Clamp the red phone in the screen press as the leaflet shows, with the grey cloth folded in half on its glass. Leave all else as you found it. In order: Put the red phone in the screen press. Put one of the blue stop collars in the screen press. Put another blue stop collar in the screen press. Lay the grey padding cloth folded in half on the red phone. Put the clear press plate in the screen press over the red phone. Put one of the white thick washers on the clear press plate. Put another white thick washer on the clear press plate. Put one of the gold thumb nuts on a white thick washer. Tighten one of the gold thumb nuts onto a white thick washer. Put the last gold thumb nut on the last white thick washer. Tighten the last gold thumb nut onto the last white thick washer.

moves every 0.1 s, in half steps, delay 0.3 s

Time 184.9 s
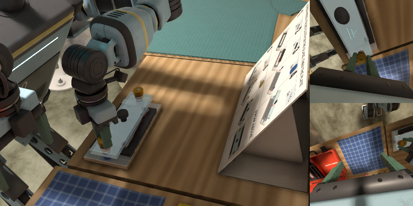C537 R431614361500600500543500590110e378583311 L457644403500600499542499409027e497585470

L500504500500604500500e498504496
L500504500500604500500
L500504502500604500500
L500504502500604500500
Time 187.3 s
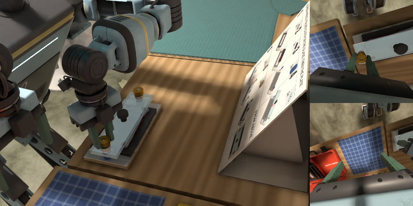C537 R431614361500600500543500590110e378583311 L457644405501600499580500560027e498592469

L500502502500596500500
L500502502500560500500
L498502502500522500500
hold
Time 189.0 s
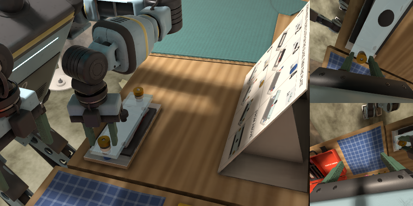C537 R431614361500600500543500590110e378583311 L457644404501600499600499509043e498592469

L500500500500398500500
L500500500500396500500
L500500500500396500500
L500500500500398500500
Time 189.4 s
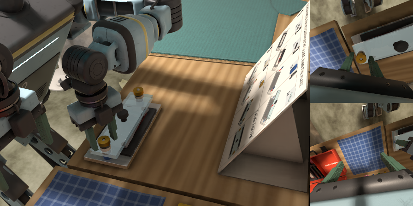C537 R431614361500600500543500590110e378583311 L457644405501600500565499576043e497592469

L500500500500398500500e498490498
L500500500500398500500
L500500500500398500500
L498500500500398500500
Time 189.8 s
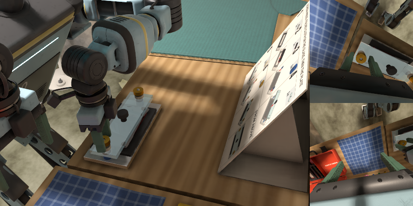C537 R431614361500600500543500590110e378583311 L456644405501600501493499600043e497591469

L500498500498398500500
L500500498498398500500
L500500498500396500500e500492500
L500500500500398500500
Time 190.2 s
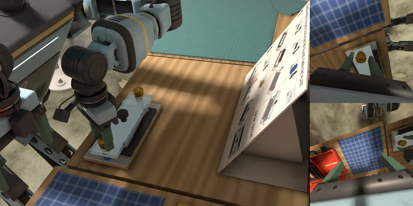C537 R431614361500600500543500590110e378583311 L455644405500600502433499574043e497590469

L500500500500398500500
L502500500500398500500
L502500500500398500500
L500500500500398500500
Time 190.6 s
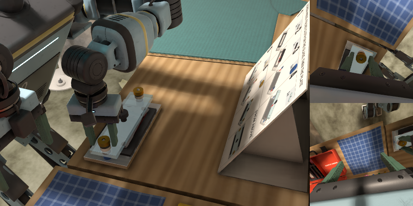C537 R431614361500600500543500590110e378583311 L455644404500600501400500507043e497589469

L500500502500396500500e500488502
L500500500500398500500
L500500500500398500500
L500500500500398500500
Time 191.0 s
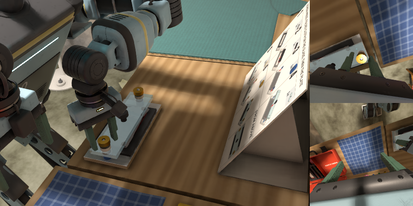C537 R431614361500600500543500590110e378583311 L456644403499600500430499428043e497588469

L500500500500398500500
L498500500500396500500
L498500502500396500500
L500500502500406500500
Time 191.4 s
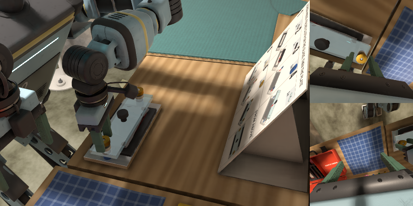C537 R431614361500600500543500590110e378583311 L457644403499600499489499401043e497586470

L500500500500440500500
hold
L500500500
L500500500500500500500
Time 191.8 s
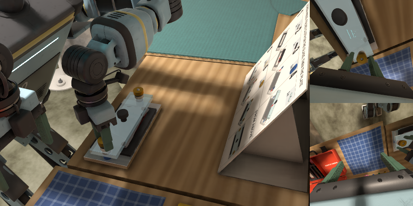C537 R431614361500600500543500590110e378583311 L457644403500600499557499418043e497585470

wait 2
L500500500500500500495
hold
L500500500500500500495
hold
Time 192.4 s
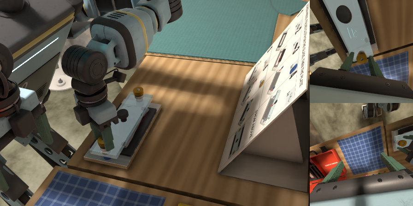C537 R431614361500600500543500590110e378583311 L457644403500600499560499420043e497585470

L500500500500500500495
hold
L500500502500502500495
hold
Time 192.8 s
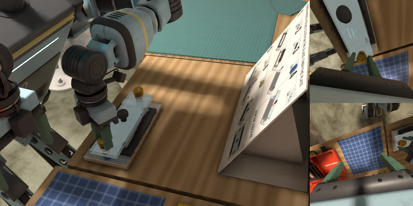C537 R431614361500600500543500590110e378583311 L457644403500600499560499420034e497585469

hold
hold
L500500502502544500500e498494498
L498500502502590500500
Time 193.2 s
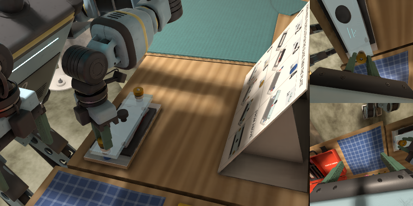C537 R431614361500600500543500590110e378583311 L457644403500600499560499420029e497585470

L498500502500608500500
L500500502500612500500
L500500502500612500500
L498500502500612500500
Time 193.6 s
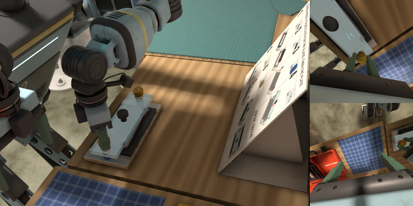C537 R431614361500600500543500590110e378583311 L457644403500600499522499402029e497585469

L498500502502612500500
L498500502502612500500
L498500502500612500500
L500500502500612500500
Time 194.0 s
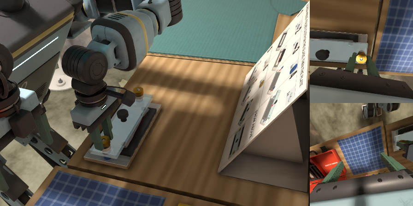C537 R431614361500600500543500590110e378583311 L456644403499600500435499424029e497588469

L500500502502612500500e500500500
L500500502502612500500
L500500502500612500500
L500500502500610500500
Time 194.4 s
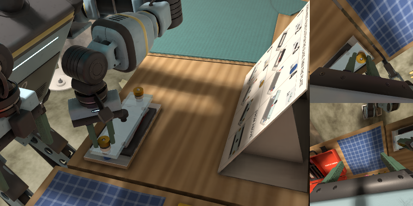C537 R431614361500600500543500590110e378583311 L455644404500600501400500496029e497589469

L500500502502612500500
L500500502502612500500
L500500502500610500500
L500500502500610500500
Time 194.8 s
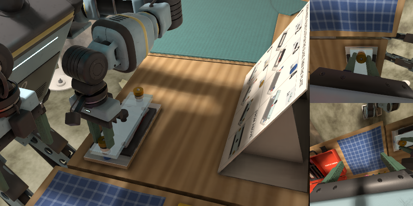C537 R431614361500600500543500590110e378583311 L456644404500600501422500563029e497590469

L500500500500612500500e500498500
L500500500502612500500
L500500500502610500500
L500500500500610500500
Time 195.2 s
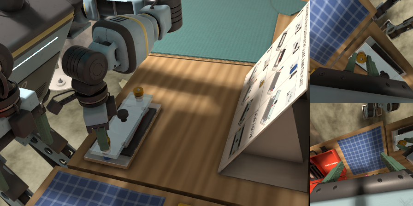C537 R431614361500600500543500590110e378583311 L456644405501600500504500600029e497591469

L500500500500610500500
L500500500500610500500
L500500500500610500500
L500500500500610500500
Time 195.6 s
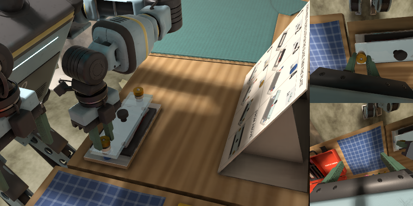C537 R431614361500600500543500590110e378583311 L457644405501600500576499565029e497592469

L500500500500610500500
L500500500500602500500
L500500500500564500500
L500500500500524500500
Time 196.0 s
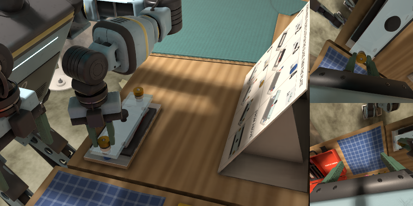C537 R431614361500600500543500590110e378583311 L458644404501600499599499489029e497593469

hold
hold
L500500500500500500515
L500500500500500500514
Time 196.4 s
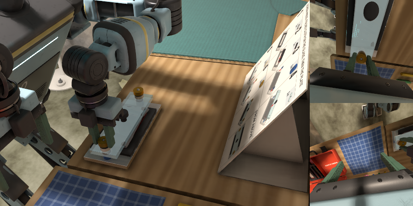C537 R431614361500600500543500590110e378583311 L458644404500600499592499461029e497594469

hold
hold
hold
hold
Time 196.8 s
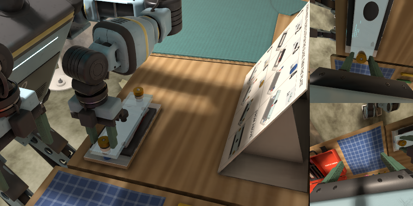C537 R431614361500600500543500590110e378583311 L458644404500600499592499461043e497594469

L500500500500456500500e500490500
L500500500500414500500
L500500500500398500500
L500500502500398500500
L500500502500398500500
L500500500500398500500
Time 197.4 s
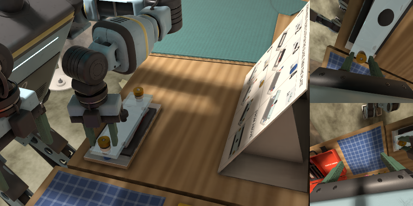C537 R431614361500600500543500590110e378583311 L458644404501600499600499500043e497592469

L498500500500398500500
L498500500500396500500
L500500500500396500500e500494500
L500502500500398500500
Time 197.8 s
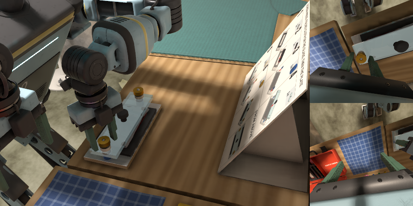C537 R431614361500600500543500590110e378583311 L457644405502600500572499569043e497592469

L502500500500398500500
L502500500500398500500
L502500500498398500500
L500500500498398500500e500490502
